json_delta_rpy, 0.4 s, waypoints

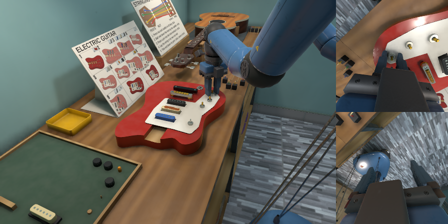R 357 -382 118, 0 0 -100, -5 -100 0, 94. L 494 -67 66, 0 0 -100, 38 93 0, 27. Base. Camera 8 630 529, 61 -57 -55, -70 -71 -4

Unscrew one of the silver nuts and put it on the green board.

{"right": {"position": {"x": 0.0, "y": 0.1, "z": 0.2}, "rotation": {"roll": 0.1, "pitch": -0.1, "yaw": 0.5}}, "left": {"position": {"x": -0.5, "y": 0.2, "z": 0.6}, "rotation": {"roll": 0.0, "pitch": 0.0, "yaw": 0.1}, "grip": 0.00}, "base": {"forward": -0.4, "left": 0.6, "turn_left": 0.0}}
